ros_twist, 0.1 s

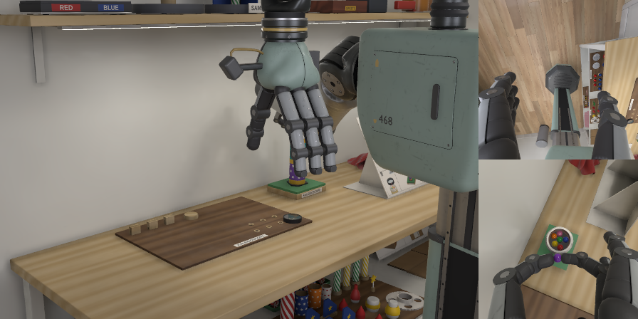R -238 -868 238, -46 -29 -84, -62 78 7, 8, tips 0 -15 129, 23 78 145, 0 11 130, -23 78 145. L 476 100 448, 0 0 -100, 0 -100 0, 126, tips 0 76 145, 23 -74 147, 0 -74 147, -23 -74 147. Base. Camera 911 734 634, -49 -84 -25, -87 50 0

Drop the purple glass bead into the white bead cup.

right_twist: {linear: {x: -0.021, y: -0.001, z: -0.069}, angular: {x: -0.16, y: -0.17, z: -0.46}}
right_gripper: {position: 0.000}
right_thumb: {thumb_x: 0.000, thumb_y: 0.000, thumb_z: 0.000}
right_index: {index_x: 0.000, index_y: 0.000, index_z: 0.000}
right_middle: {middle_x: 0.000, middle_y: 0.000, middle_z: 0.000}
right_ring: {ring_x: 0.000, ring_y: 0.000, ring_z: 0.000}
left_twist: {linear: {x: 0.000, y: 0.000, z: 0.000}, angular: {x: 0.00, y: 0.00, z: 0.00}}
left_gripper: {position: 0.126}
left_thumb: {thumb_x: 0.000, thumb_y: 0.000, thumb_z: 0.000}
left_index: {index_x: 0.000, index_y: 0.000, index_z: 0.000}
left_middle: {middle_x: 0.000, middle_y: 0.000, middle_z: 0.000}
left_ring: {ring_x: 0.000, ring_y: 0.000, ring_z: 0.000}
cmd_vel: {linear: {x: 0.000, y: 0.000}, angular: {z: 0.00}}
